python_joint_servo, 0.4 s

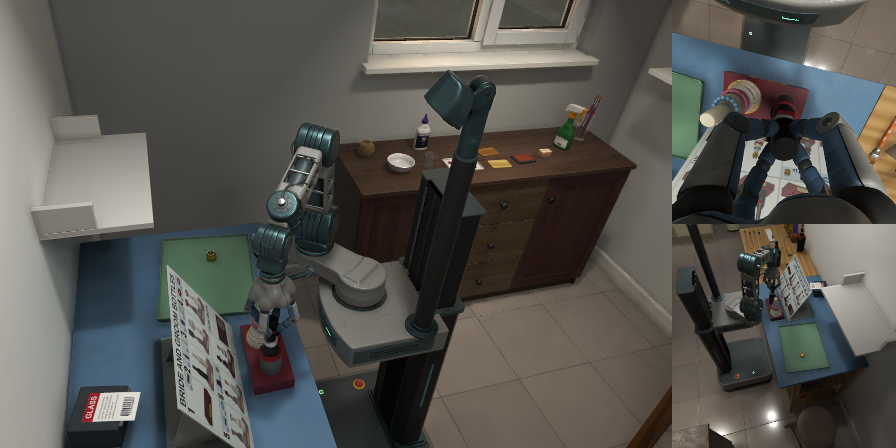R joints 52 -107 1 117 0 62 -3, 339 121 198, 0 0 -100, 53 85 0, 27, tips 0 -22 156, 23 0 157, 0 23 157, -23 0 157. Torso joints 591. Base. Camera 542 1027 1211, -28 -75 -60, -95 29 8
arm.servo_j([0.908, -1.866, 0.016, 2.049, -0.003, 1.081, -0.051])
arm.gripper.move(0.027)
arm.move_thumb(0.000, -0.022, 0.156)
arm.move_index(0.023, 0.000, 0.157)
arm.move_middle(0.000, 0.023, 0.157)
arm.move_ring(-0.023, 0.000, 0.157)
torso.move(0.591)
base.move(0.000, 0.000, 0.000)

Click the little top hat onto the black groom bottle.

arm.servo_j([0.911, -1.867, 0.031, 2.072, -0.003, 1.043, -0.053])
arm.gripper.move(0.012)
arm.move_thumb(0.000, 0.000, 0.144)
arm.move_index(-0.012, 0.002, 0.133)
arm.move_middle(0.000, -0.013, 0.133)
arm.move_ring(0.012, 0.002, 0.134)
